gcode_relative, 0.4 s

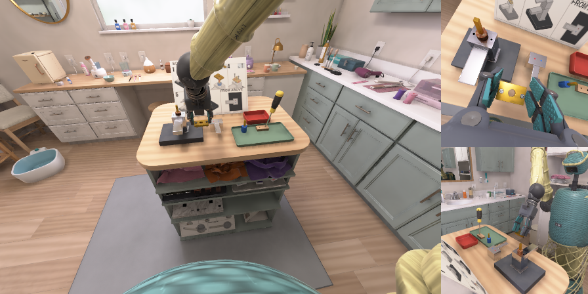R 681 29 150, 51 5 -86, 9 -100 0, 55. Base. Camera 131 -35 463, 76 -2 -65, -4 -100 -2

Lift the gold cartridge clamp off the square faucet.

G91 G1 X-4.4 Y-2.9 Z-82.2 A0.0 B0.0 C0.0 S45.2
